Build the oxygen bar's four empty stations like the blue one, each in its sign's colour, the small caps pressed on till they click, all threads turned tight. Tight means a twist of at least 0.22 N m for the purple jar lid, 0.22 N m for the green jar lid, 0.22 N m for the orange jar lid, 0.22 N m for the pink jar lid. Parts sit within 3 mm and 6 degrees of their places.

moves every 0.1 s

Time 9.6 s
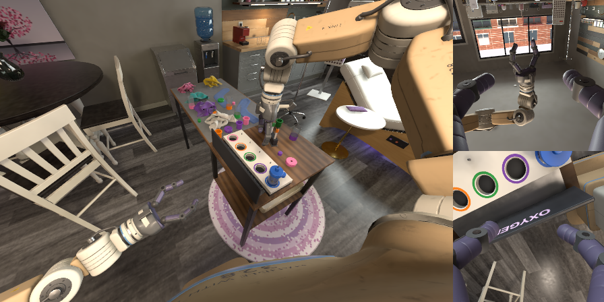C546 R534596361500600500503500400059t500462646i500537647e572509323 L468609308575500567433500575070t500544646i500457647e381586223 E478546

B512535540
R503500499 B508522526
B504510512
hold
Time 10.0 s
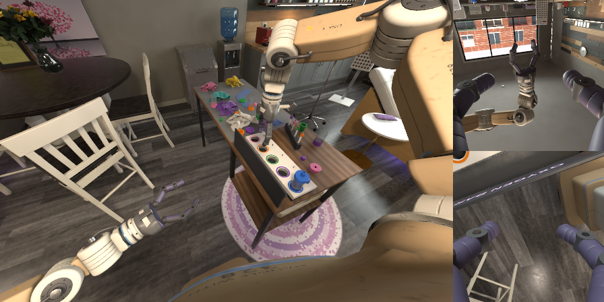C546 R534596361500600500503500400059t500462646i500537647e573509323 L469609308575500567433500575070t500544646i500457647e381586224 E478546

B502500498
B505501497
B508502497
B510502497
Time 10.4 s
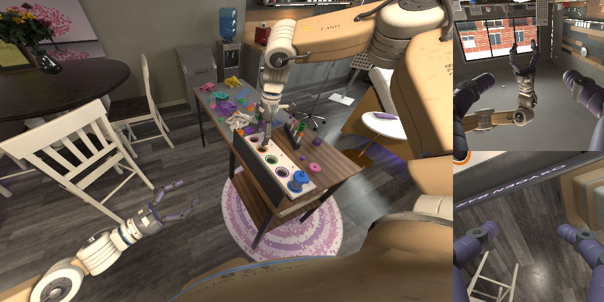C546 R533596362500600500503500400059t500462646i500537647e569509324 L467609309574500567433499574070t500544646i500457647e379586224 E478546

B512502496
B515503495
B517504494
B520504493
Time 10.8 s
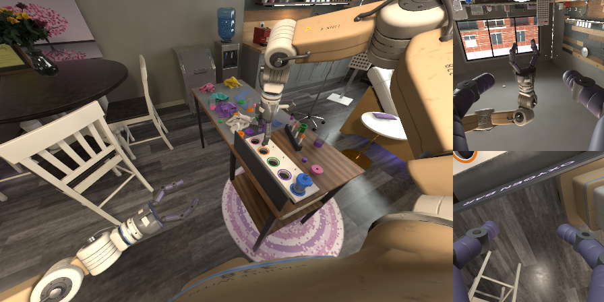C546 R533596362500600500503500400059t500462646i500537647e570509324 L468609308574500567433499574070t500544646i500457647e379586225 E478546

B521504493
B523505493
B525506492
B528506491
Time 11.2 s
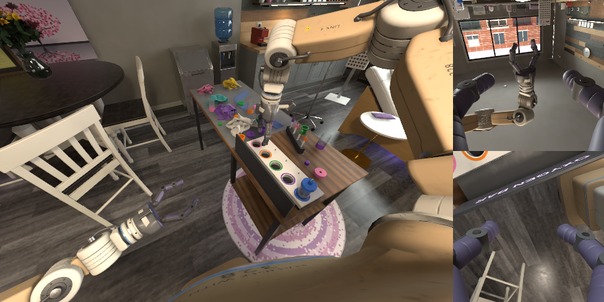C546 R533596362500600500503500400059t500462646i500537647e570509323 L468609308574500567433500574070t500544646i500457647e379586224 E478546

B529506490
B532507489
B533507489
B535507489
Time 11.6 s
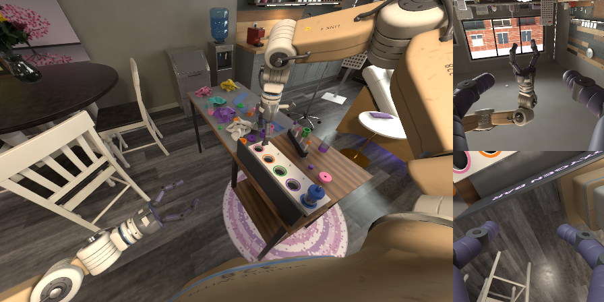C546 R533596362500600500503500400059t500462646i500537647e570509323 L468609308574500567433500574070t500544646i500457647e379586224 E478546

B537508488
B539508487
B540508487
B541509487
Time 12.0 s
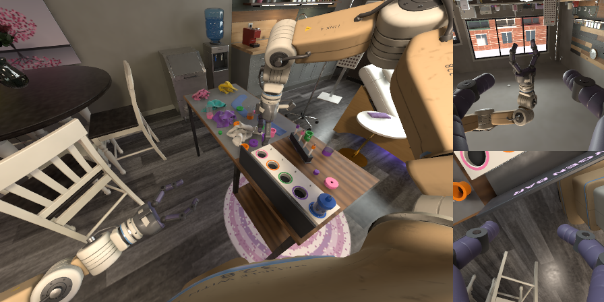C546 R533596362500600500503500400059t500462646i500537647e570509323 L468609308574500567433500574070t500544646i500457647e380586224 E478546

B542509486
B544509485
B545509485
B545510486
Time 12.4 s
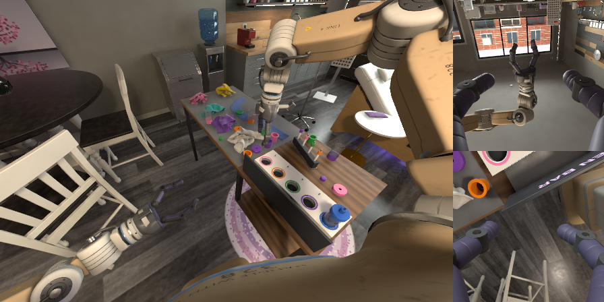C546 R533596362500600500503500400059t500462646i500537647e569509325 L468609308574500567433500574070t500544646i500457647e378586227 E478546

B546510485
B547510484
B547509484
B548510485
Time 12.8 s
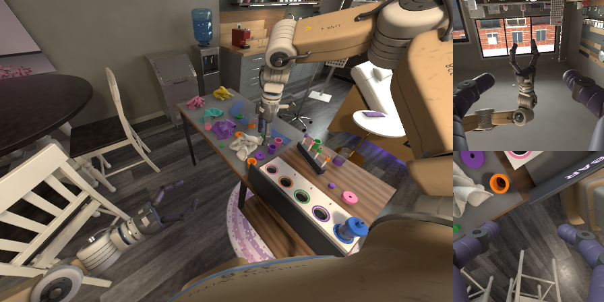C546 R533596361500600500503500400059t500462646i500537647e570509325 L468609308574500567433500574070t500544646i500457647e378586227 E478546

B550510484
B549510484
B549510484
B548510484
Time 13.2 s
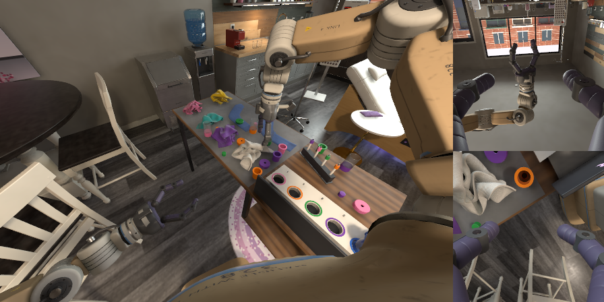C546 R533596361500600500503500400059t500462646i500537647e571509323 L468609308574500567433500574070t500544646i500457647e380586224 E478546

B549510484
B548510484
B549510484
B548510485
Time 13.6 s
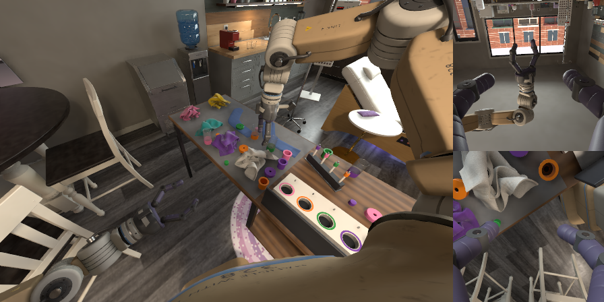C546 R533596362500600500503500400059t500462646i500537647e569509325 L468609308574500567433500574070t500544646i500457647e378586227 E478546

B548510485
B547510484
B546510484
B546510485
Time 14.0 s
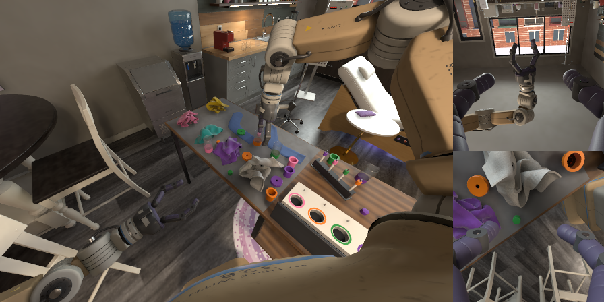C546 R533596361500600500503500400059t500462646i500537647e570509325 L468609308574500567433500574070t500544646i500457647e378586227 E478546

B545509486
B544509486
B544509486
B542508486
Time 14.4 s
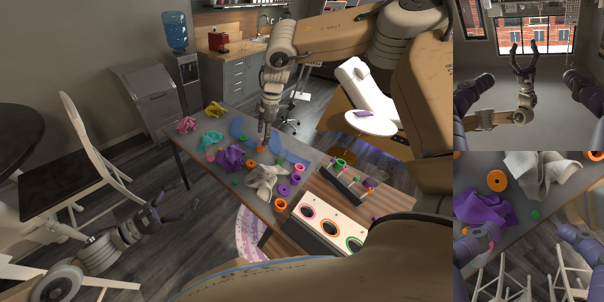C546 R533596362500600501503501400059t500462646i500537647e571509324 L468609309574500567433500574070t500544646i500457647e380586225 E478546

B539508487
B539508487
B537507488
B536506488
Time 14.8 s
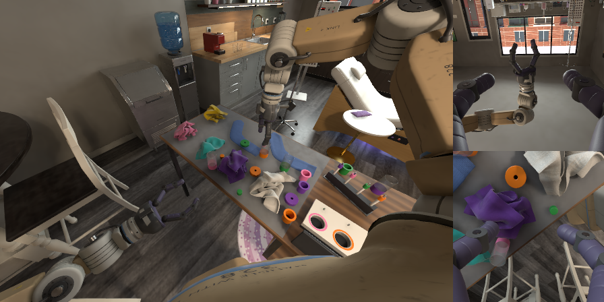C546 R534596362500600500503500400059t500462646i500537647e571510325 L469609309574500567433500574070t500544646i500457647e380586227 E478546

B535507488
B532508489
B530508490
B528507491
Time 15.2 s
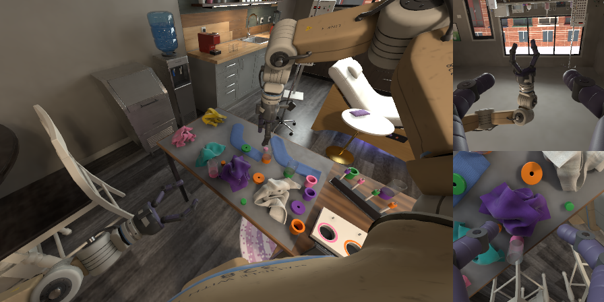C546 R533596361500600500503500400059t500462646i500537647e571509323 L468609308574500567433500574070t500544646i500457647e380586224 E478546

B526506492
B525505492
R501499499 B522504493
B520504493
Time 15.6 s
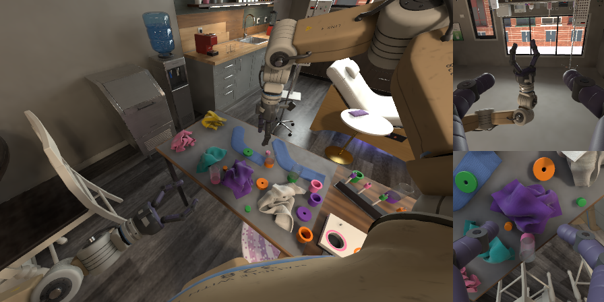C546 R533596361500600500503500400059t500462646i500537647e571509323 L468609308574500567433500574070t500544646i500457647e380586223 E478546

B518504494
B516504495
B514503496
B511503496
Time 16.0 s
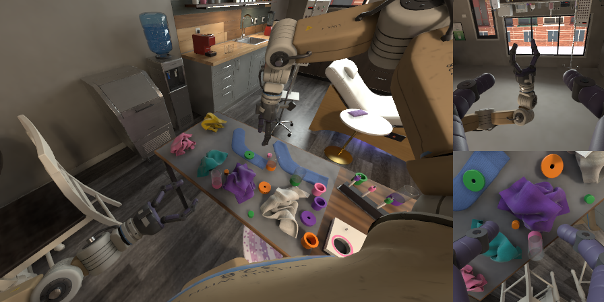C546 R533596361500600500503500400059t500462646i500537647e570509323 L468609308574500567433500574070t500544646i500457647e379586225 E478546

B508502497
B507501498
B504501499
hold
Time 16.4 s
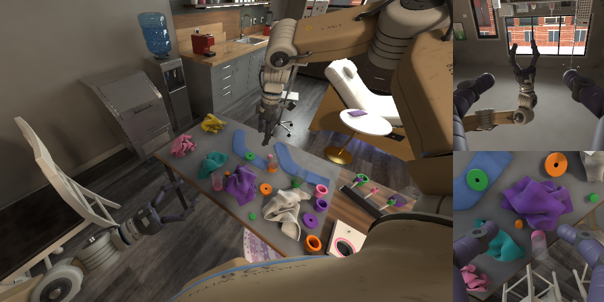C546 R533596361500600500503500400059t500462646i500537647e571509323 L468609308574500567433500574070t500544646i500457647e379586224 E478546

hold
hold
hold
hold
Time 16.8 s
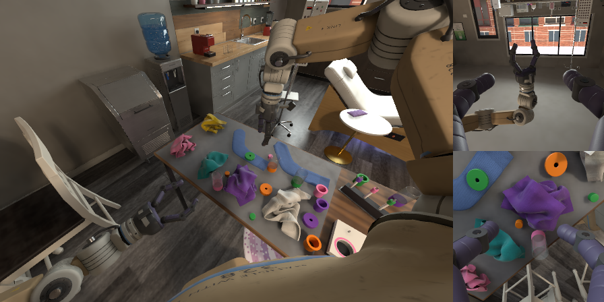C546 R533596361500600500503500400059t500462646i500537647e570509323 L468609308574500567433500574070t500544646i500457647e379586224 E478546

R510505496501496500500t500499500i500501500
R521512491502490499500e522508500
R536520486504484498500e537514499
R546526483505479497500e546519496
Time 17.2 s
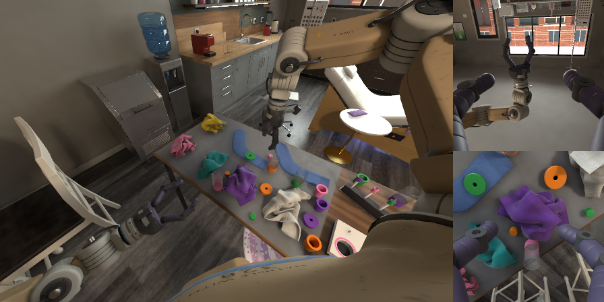C546 R541601359501600503516503401061t500461646i500538647e580512323 L468609308574500567433500574070t500544646i500457647e380586224 E478546

R552529482505476497500e549522492
R554531481505475496500e551526487
R554531481506475495500e548529483
R555532480506475494500e550535477
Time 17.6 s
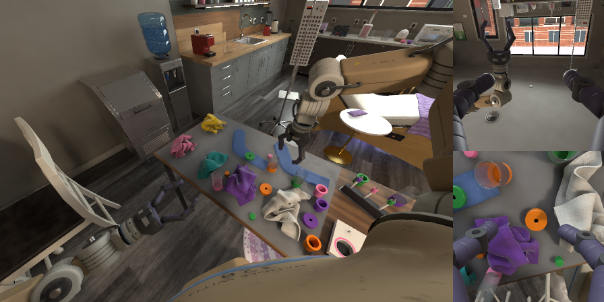C546 R563614352503599512550509414061t500461646i500538647e601522317 L468609308574500567433500574070t500544646i500457647e379586224 E478546

R554532480505475494500e547539472
R554533480504475494500e545538465
R555532480504475493500e541535458 Le501501501
R554531480505475492500
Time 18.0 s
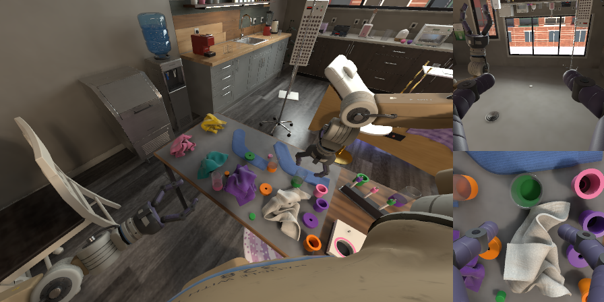C546 R586628345506598520577508437061t500461646i500538647e621538302 L468609308574500567433500574070t500544646i500457647e379586224 E478546

R552530481505476492500
R546527483504478492500
R536520487503483493500e514507470
R525513491503488495500e508501480
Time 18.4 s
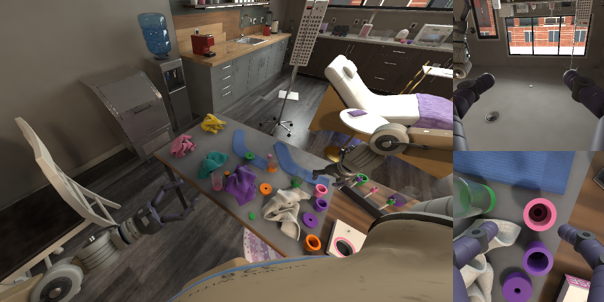C546 R605640339509596527593501464061t500461646i500538647e631545285 L467609309574500567433499574070t500544646i500457647e379586224 E478546

R512505495e504500489
R504501497501498499500
hold
hold
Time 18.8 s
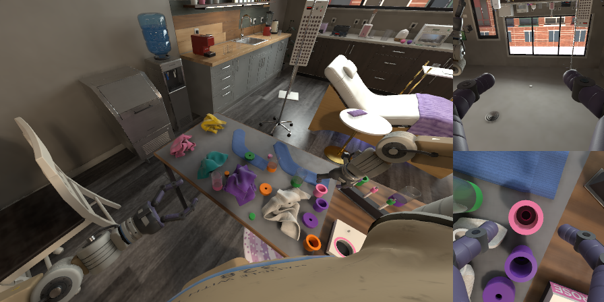C546 R609642337510595529595500469061t500461646i500538647e632545282 L467609309574500567433500574070t500544646i500457647e379586224 E478546

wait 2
R498498499
R498498500
R498498500
hold
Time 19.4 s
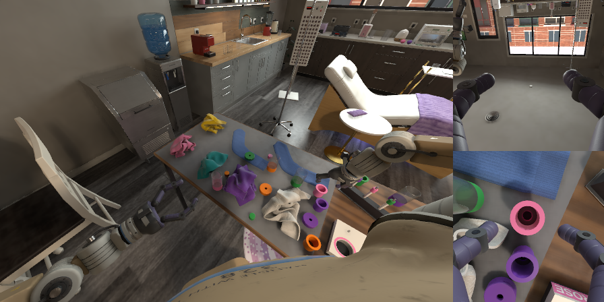C546 R608642338510595529595500469061t500461646i500538647e632545282 L467609309574500567433500574070t500544646i500457647e379586224 E478546

hold
hold
R500507500
R501516501
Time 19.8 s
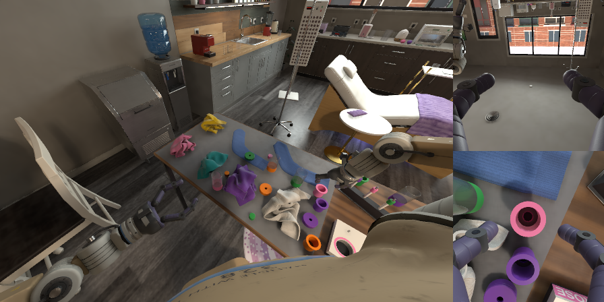C546 R608644338510595529595500469061t500461646i500538647e631545284 L467609309574500567433500574070t500544646i500457647e379586224 E478546

R501523502
R500527503
R500524501
R499517499t500505500i500495500
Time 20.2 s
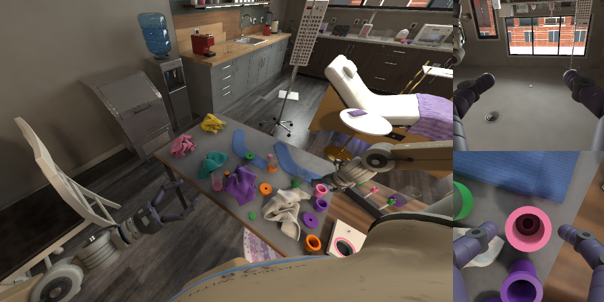C546 R609655339510595529595500469061t500461646i500538647e628546291 L467609309574500567433500574070t500544646i500457647e379586224 E478546

R499508498
Rt500505500i500495500
Rt500505500i500495500
Rt500505500i500495500
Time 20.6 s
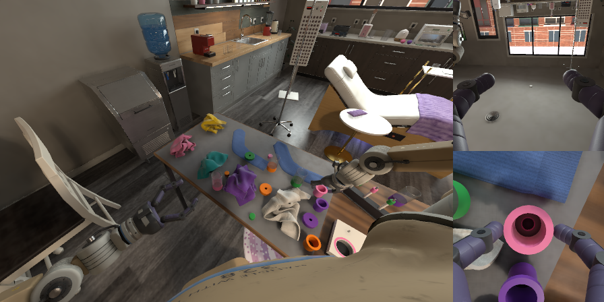C546 R609657339510595529595500469049t500467646i500532647e627546293 L467609309574500567433500574070t500544646i500457647e379586224 E478546

Rt500505500i500495500
Rt500501500i500499500
Rt500505499i500491498
Rt500511497i500482495
Rt500516496i500476493
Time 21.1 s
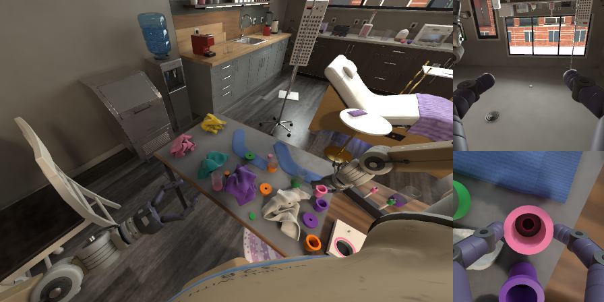C546 R608657339510595529595500469044t500469646i500530646e627546293 L467609309574500567433500574070t500544646i500457647e379586224 E478546

hold
Rt500517495i500477493
hold
hold
R499487499
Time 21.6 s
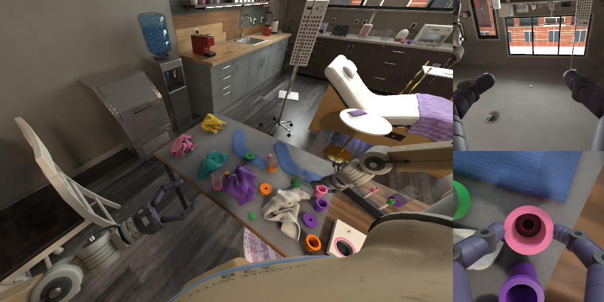C546 R608656339510595529595500469043t500470646i500529646e627546293 L467609309574500567433500574070t500544646i500457647e379586224 E478546

R499474499
R495458499500500501500
R488449498
R474447499500499500500
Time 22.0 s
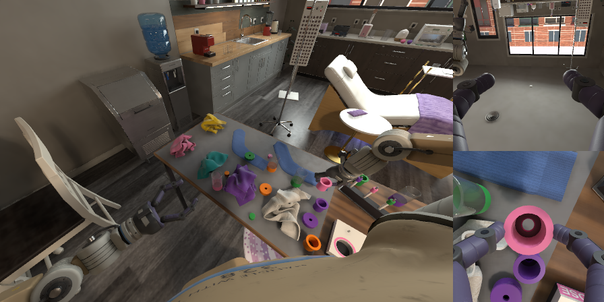C546 R605639339508595530595501469043t500470646i500529646e631545284 L467609309574500567433499574070t500544646i500457647e379586224 E478546

R461452500
R449466500499498499500
R440479500499497499500
R436490499
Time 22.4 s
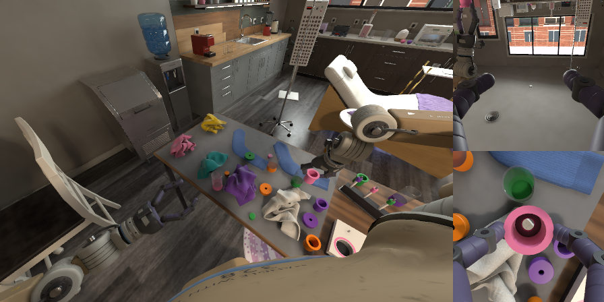C546 R584627340508595530596500473043t500470646i500529646e625542297 L467609309574500567433500574070t500544646i500457647e379586224 E478546

R434496498500498500500e448489562
R434498498500497500500e438483558
R435497498500497500500e431479550
R434497498499498500500e426481541
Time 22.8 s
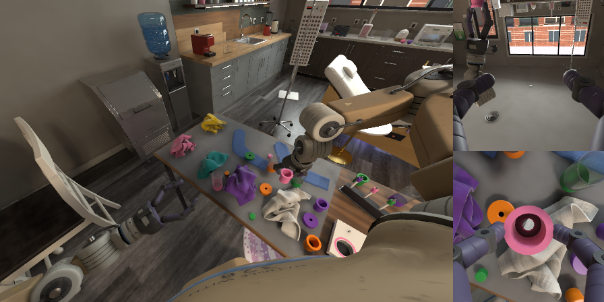C546 R557627339508595530597500476043t500470646i500529646e601536320 L468608308574500567433500574070t500544646i500457647e379586224 E478546

R434498498499498501500e425483530
R434498498500497501500e426485520
R435497498500497500500e429491512
R436498498500497500500e436499505
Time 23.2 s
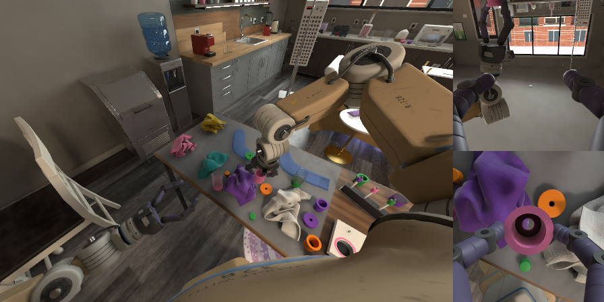C546 R533627339507595530598499479043t500470646i500529646e570530330 L468609308574500567433500574070t500544646i500457647e380586224 E478546

R435498498500497501500e440499499
R435498499500497501500e438495492
R437497499500497501500e443497488
R440498499500497501500e447502485
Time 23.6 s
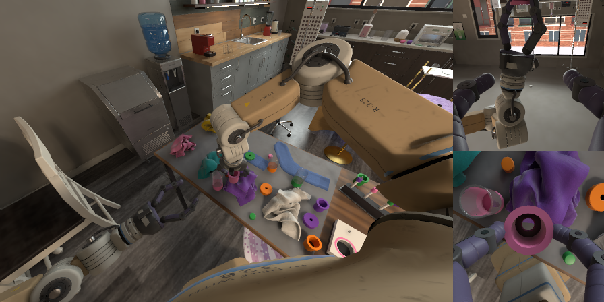C546 R503626339505595530599500483043t500470646i500529646e544529327 L468608308574500567433500574070t500544646i500457647e380586224 E478546

R445498498500497501500
R459498499
R473498499501499501500
R487499499501499501500
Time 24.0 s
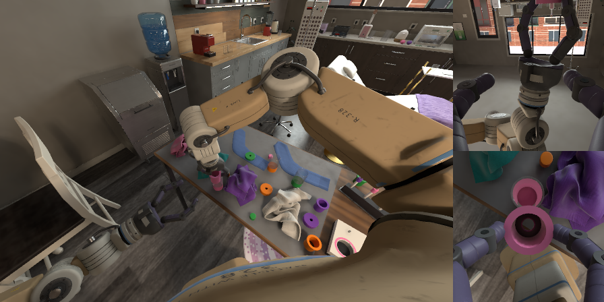C546 R488626339505595530599500485043t500470646i500529646e529531321 L468609308574500567433500574070t500544646i500457647e380586224 E478546

R497499499
hold
hold
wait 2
R503499500
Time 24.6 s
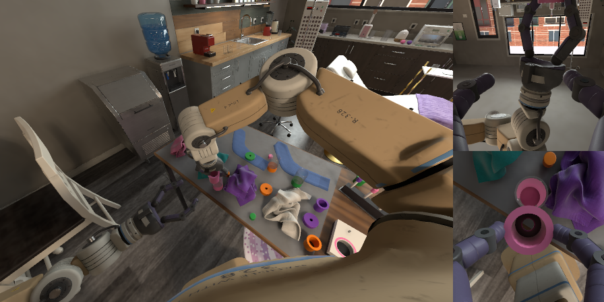C546 R486626339504595530599500486043t500470646i500529646e528531321 L468609308574500567433500574070t500544646i500457647e380586224 E478546

R504499500
R504499500
hold
hold
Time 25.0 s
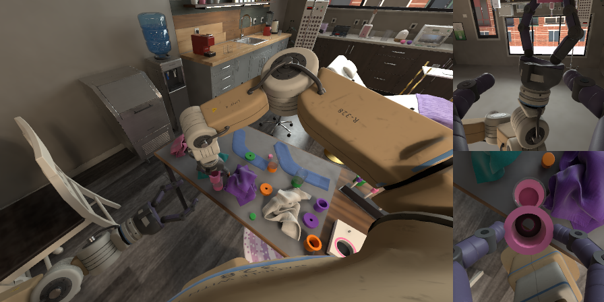C546 R487626339504595530599500486043t500470646i500529646e529531321 L468609308574500567433500574070t500544646i500457647e380586224 E478546

hold
R503501507500498500500
R505505516500496500500
R506509523500494500500
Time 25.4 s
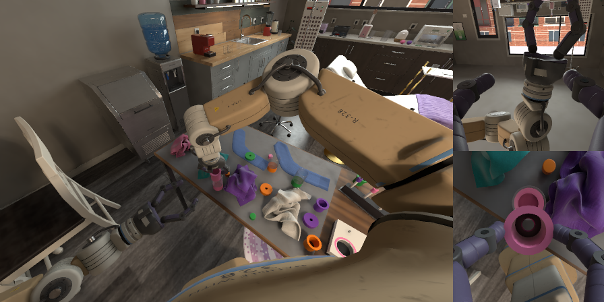C546 R488628344503595530599500490043t500470646i500529646e530531322 L468609308574500567433500574070t500544646i500457647e380586224 E478546

R506511524500494500500
R504512515
R502514505501498501500
R501517499
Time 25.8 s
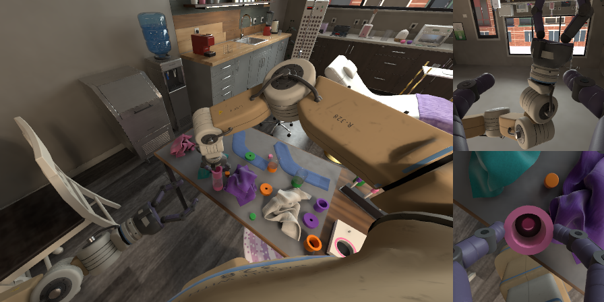C546 R489633349502595531600500494043t500470646i500529646e531535323 L468609308574500567433500574070t500544646i500457647e380586224 E478546

R501521498
R501520499
R501517499500500500500e500519499
R502509499e500514500
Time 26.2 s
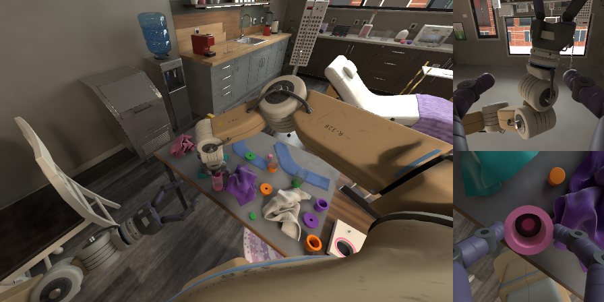C546 R489642349502595531600500495042t500470646i500529646e531542323 L468609308574500567433500574070t500544646i500457647e380586224 E478546

Re500506500
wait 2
Rt500512497i500483496
Rt500504499i500494499
Rt500499500i500501500
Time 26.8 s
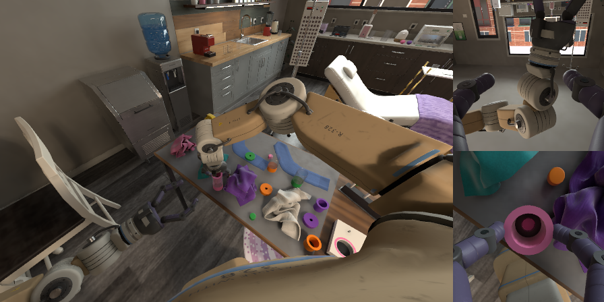C546 R489642349502595531600500495043t500470646i500529646e531544323 L468609308574500567433500574070t500544646i500457647e380586224 E478546

Rt500497500i500503500
Rt500495500i500505500
Rt500494500i500506500
hold
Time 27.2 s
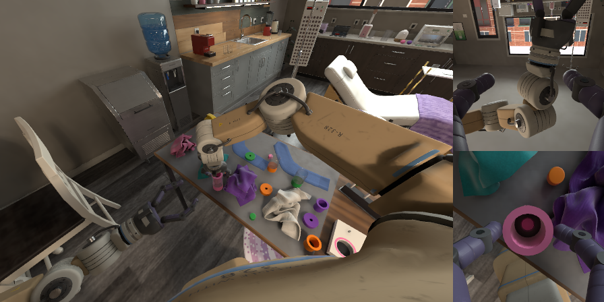C546 R489643349502595531600500495053t500465646i500534646e531544323 L468609308574500567433500574070t500544646i500457647e380586224 E478546

Ri500502500
R501499499
R501504499t500500501
R501508499
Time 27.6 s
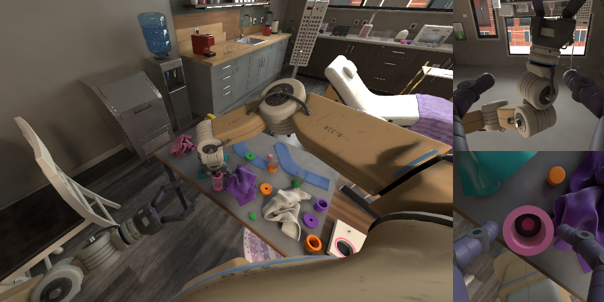C546 R489644349502595531600500495058t500462646i500536646e531544323 L468609308574500567433500574070t500544646i500457647e380586224 E478546

R502510500t500501500
R502508500t500505500i500495501
R502504499
R502501499t500505500
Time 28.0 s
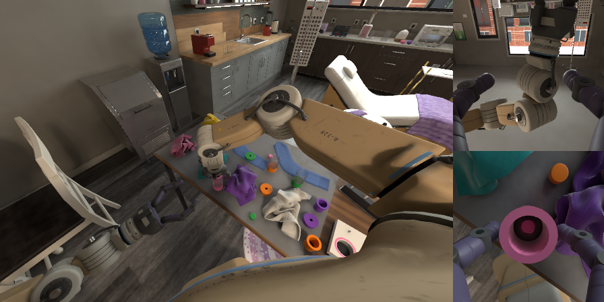C546 R489647349502595531600500495051t500466646i500533647e530547322 L468609308574500567433500574070t500544646i500457647e380586224 E478546

Rt500505500i500495500
Rt500505500i500494500
Rt500503499i500494499
Rt500511497i500483495
Rt500519494i500472490
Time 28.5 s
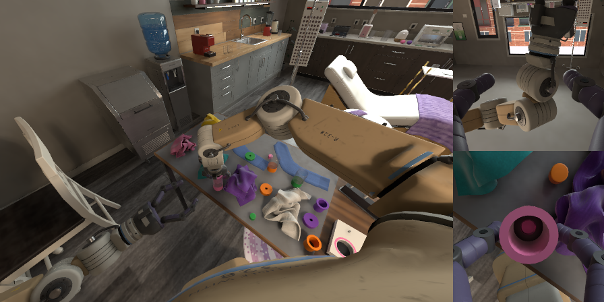C546 R489647349502595531600500495045t500469646i500531647e530547322 L468609308574500567433500574070t500544646i500457647e380586224 E478546

Rt500522493i500469488
Rt500522493i500469489
hold
hold
R501489498
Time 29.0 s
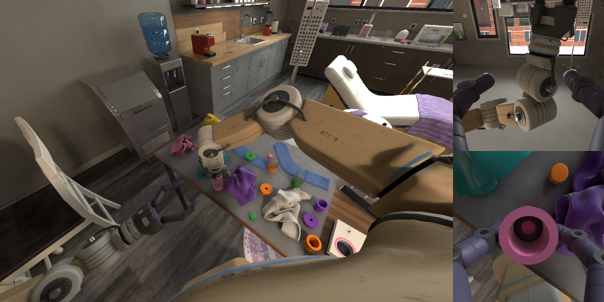C546 R489647349502595531600500495043t500470646i500529646e530547322 L468609308574500567433500574070t500544646i500457647e380586224 E478546

R502478497
R503465493
R504456487
R506448482
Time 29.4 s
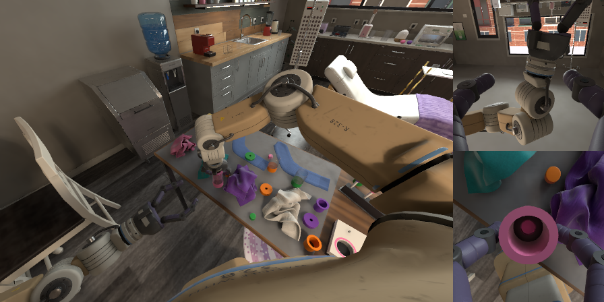C546 R489638347501595531600500495043t500470646i500529646e533538324 L468609308574500567433500574070t500544646i500457647e380586224 E478546

R507445479 L503499500
R508446478e507457495 L510499507
R508445477e505449489 L519499516
R508449478e504450485 L530500526
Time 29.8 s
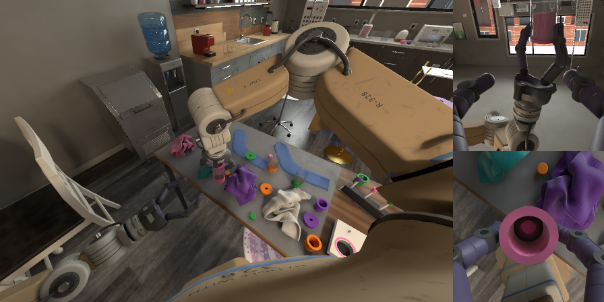C546 R492615339501595531600501495043t500470646i500529646e537520322 L470609310575500567433500575070t500544646i500457647e383587227 E478546

R507455481499501500500e505455483 L538500532
R506466485e505467486 L541501535499499500500
R505477490e504480491 L539501534
R502488494 L531500527
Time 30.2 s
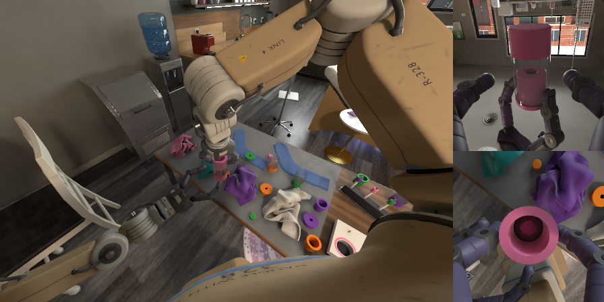C546 R494599332501595531600501494043t500470646i500529646e539505317 L487610326574499567433500574070t500544646i500457647e396592241 E478546

L522499519
L511500509
R500498499 L504499502
hold
